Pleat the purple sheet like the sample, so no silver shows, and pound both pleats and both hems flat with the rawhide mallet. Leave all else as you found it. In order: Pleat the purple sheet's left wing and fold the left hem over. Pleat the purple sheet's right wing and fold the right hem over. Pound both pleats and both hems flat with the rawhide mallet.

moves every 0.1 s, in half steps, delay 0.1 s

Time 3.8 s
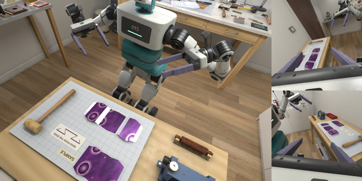C549 R455620423558548434421513440128e408643517 L534601370407535489501532595128e635633409

hold
R500496500 L500496500
R500484500e500484500 L500484500e500484500
R500468500e501468502 L500468500e501468502
R500456500e499456498 L500454500e499456498
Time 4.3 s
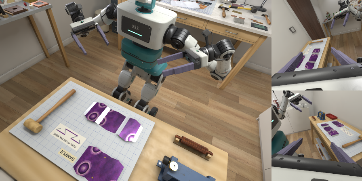C549 R455615423558548434421513440128e407640516 L534596370407535489501532595128e635629409

R500448500e494450494 L500448500e500450493
R500452500e496454498 L500452500e500454496
R500456500e500458500 L500458500e500458500
R500458500e500458500 L500458500e501460502
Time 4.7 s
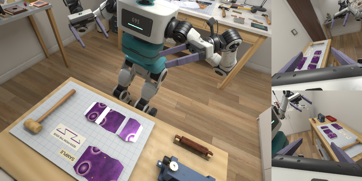C549 R455606423558548434421513440128e407630516 L534587369407536489501533595128e635619408

R500460500e500460500 L500460500e501460502
R500460500e500462500 L500460500e500462500
R500460500e500462500 L500462500e500462500
R500468500e505466504 L500468500e499466505
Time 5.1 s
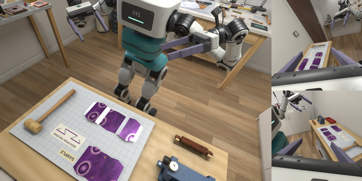C549 R455597423558548434421513440128e406621516 L534578370407536489501532595128e635610408

R500484500e509478508 L500482500e499478510
hold
R500500500
hold
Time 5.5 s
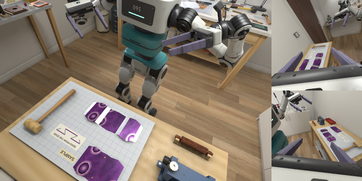C549 R455595423558548434421513440128e408618517 L534576370407535489501532595128e635608409

hold
hold
B502500506
B508500521
R501500497 B514500538
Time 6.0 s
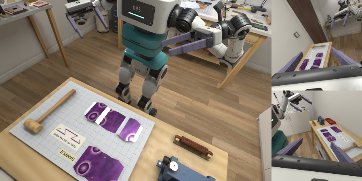C549 R456594420559548435422512438128e406618513 L536575369407535486499533595128e636608411

L501502497 B519501551
B521501556
B519501551
B513501537
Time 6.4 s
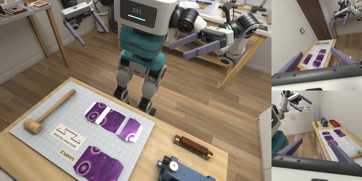C549 R462595402569548446433513427128e398618486 L549576364411535472484532593128e641608421

B506500518
hold
L498498501
R498500501
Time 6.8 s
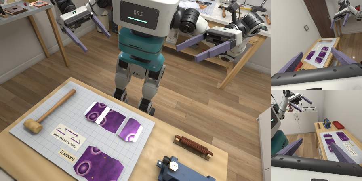C549 R464595399571548448436513424128e397618480 L552576364412535469481533593128e642608424

R500500500
L500500500
hold
hold
hold
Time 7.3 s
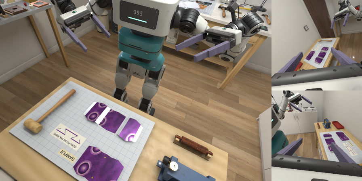C549 R463595399570548448435513425128e397618481 L551576364412535469481532593128e642608424

hold
L499500496
L499498490498498501500
L500496479495496504500
L499494471493494504500
L498494463491492505500e495508491
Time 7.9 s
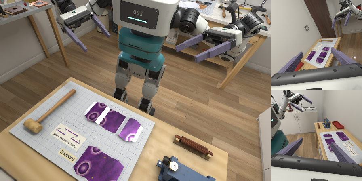C549 R463595399570548448435513425128e397618481 L551575360412533467479534591128e642608423

L500494454489490506500e493510490
L499492446487488506500e493510490
L499492439485486507500e494508489
L499490433482486508500e494510487
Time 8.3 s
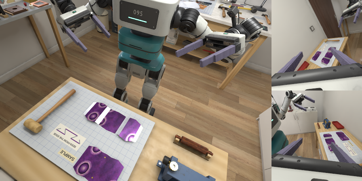C549 R463594399570548448435513425128e397618481 L551574350413526458470541586128e641609421

L502490428479484507500e491510486
L503490423477482505500e488510483
L502490422474482504500e491510484
L505490418469480502500e488512483
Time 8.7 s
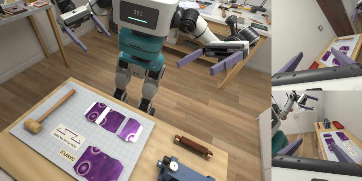C549 R463595399570548448435513425128e397618481 L551571334418514444459552574128e639611417

L507486418462478500500e486514482
L507482418456478495500e484514478
L508476420449476491500e483514474
L508470426441474486500e481516473
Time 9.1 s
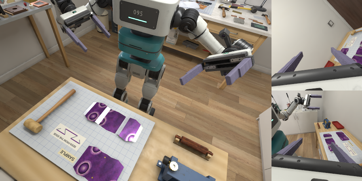C549 R463594399570548448435513425128e397618481 L552568316428497431451572549128e636614412

L504462436434472479500e478516469
L498454448428472473500e474514466
L490450463422472466500
L479450481416470460500
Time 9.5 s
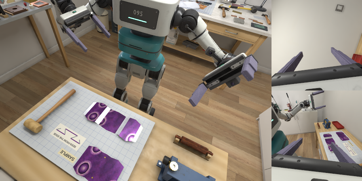C549 R463595399570548448435513425128e397618481 L552559303440471426461592496128e631616405

L465450501411470457500
L449452518407468454500
L434456536402466450500
L422466551395466448500e464502455
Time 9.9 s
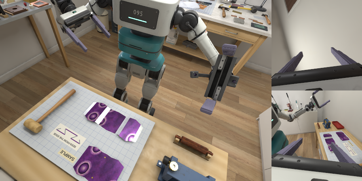C549 R463595399570548448435513425128e397618481 L543549304441444442499572431128e624618396

L413478562390466447500e464496455
L405494571387464448500e464492453
L403508576382464452500e464486453
L402526574380466455500
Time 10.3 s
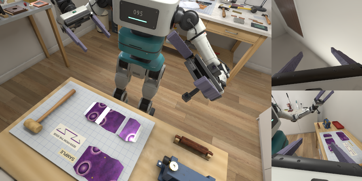C549 R463595399570548448435513425128e397618481 L523545318428435478536491407128e615617385

L403544569381470458500
L407562564383476462500
L417578554383484464500e467468456
L426594545386490465500e469462457
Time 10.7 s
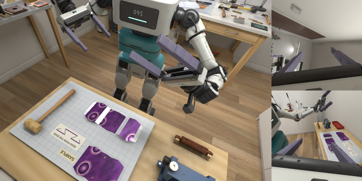C549 R463595399570548448435513425128e397618481 L503556333411456513537415462128e606613376

L437604533388498467500e469462462
L452610522393506467500
L469612508397512468500
L484612497404518468500
